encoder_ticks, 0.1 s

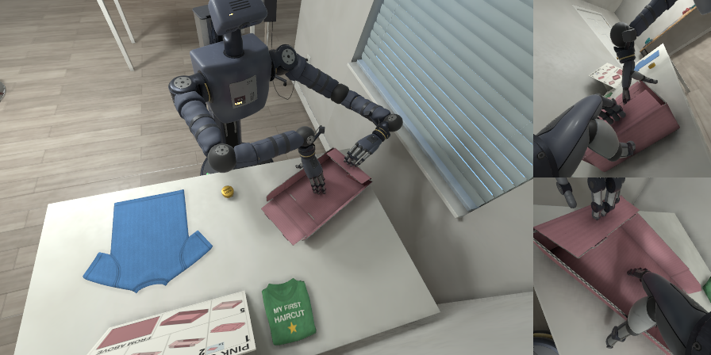R joints 87 6 -93 91 65 -80 74, 498 90 801, -23 -6 -97, 95 21 -24, 96, tips 10 -8 123, 24 130 111, 4 150 105, -16 134 108, -37 120 89. L joints 46 47 -27 73 117 -88 -72, 554 271 852, 5 -47 -88, -8 88 -47, 48, tips 15 -15 124, 21 -78 125, 4 -78 125, -12 -79 122, -28 -81 109. Torso joints 551. Base. Camera 856 -404 1677, -42 32 -85, 54 84 5
3042,2120,986,3082,2789,1138,2895,96,10,-8,123,24,130,111,4,150,105,-16,134,108,-37,120,89,2575,2586,1746,2875,3379,1047,1226,48,15,-15,124,21,-78,125,4,-78,125,-12,-79,122,-28,-81,109,551,0,0,2048

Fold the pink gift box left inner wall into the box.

3040,2120,986,3077,2795,1138,2890,96,13,-8,124,26,133,108,2,143,112,-16,135,107,-37,120,89,2573,2581,1742,2872,3373,1050,1222,48,15,-15,124,21,-78,125,4,-78,125,-12,-79,121,-28,-82,109,551,0,0,2048
